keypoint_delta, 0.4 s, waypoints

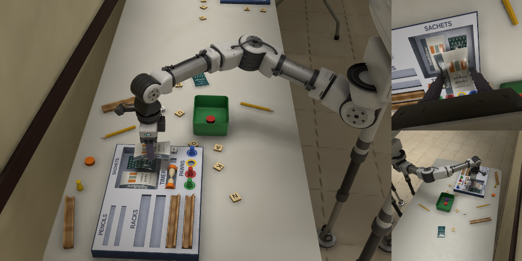R -127 960 941, 0 100 0, -1 0 100, 62. Base. Camera 1056, 0 69 73, 100 -1 0

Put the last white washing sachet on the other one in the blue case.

R461524445494500495504500504 B500500500
